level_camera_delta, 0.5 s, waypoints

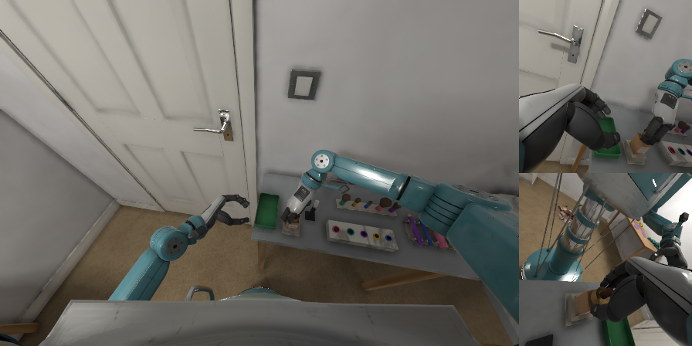R 126 571 267, 1 100 0, -77 1 -64, 36, tips 16 22 124, 21 72 125, 4 72 125. L -46 505 248, 88 47 7, 8 0 -100, 38, tips 15 -21 124, 21 -73 125, 4 -74 125. Base. Camera 677, 0 78 63, 100 0 0

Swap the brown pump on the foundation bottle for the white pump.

R499500499501619501499t500500500i500500500m499500500 L500500500500500500501t500500500i500500500m500500500 B500500500
